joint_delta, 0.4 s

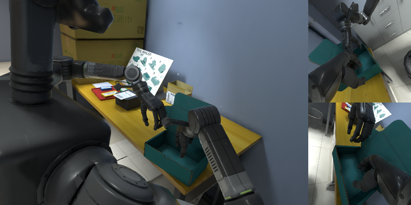R joints 61 36 -45 118 59 -84 16, 477 -87 91, 0 0 -100, 69 72 0, 42, tips 15 18 125, 21 75 126, 4 75 126, -12 76 121, -27 77 109. L joints 97 45 -87 101 118 -54 -44, 479 66 120, 1 -18 -98, 0 98 -18, 35, tips 15 -22 124, 21 -72 126, 4 -72 125, -13 -72 122, -27 -74 109. Torso joints 180. Base. Camera -44 -362 549, 70 57 -43, 67 -74 10

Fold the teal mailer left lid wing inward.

R425505467469438583464501t500500500i500500500l500500500 L417622570490626479334501t500501500i500500500m500500500r500500500l500500500
